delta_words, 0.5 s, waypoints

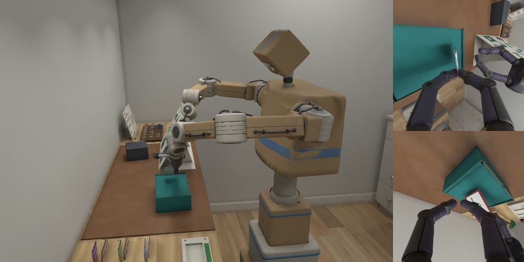R -131 551 1319, -38 83 -41, 74 0 -68, 6, tips 0 -12 146, 0 11 147. L -104 542 1218, -9 71 70, -9 -71 70, 0, tips 0 5 144, 0 -7 145. Base. Camera 693, -1 30 95, 100 3 0

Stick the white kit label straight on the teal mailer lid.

R near 1 close 1t500500500i500500499 L near 2 tipaway 0t500490495i500512495 B500500500
